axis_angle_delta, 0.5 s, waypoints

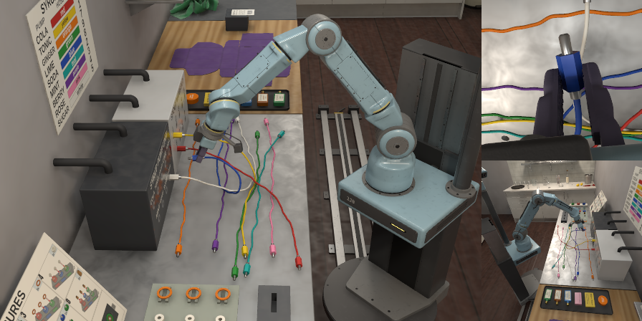R 550 -343 155, 34 -26 -90, -62 -79 0, 16. Base. Camera 1356 788 1128, -53 -62 -58, -74 67 -3

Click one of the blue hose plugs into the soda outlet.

position: 0.6 -4.9 -1.6; rotation: 0.02 -0.01 -1.00 7.2; gripper: 0.0
base: 0.0 0.0 0.0
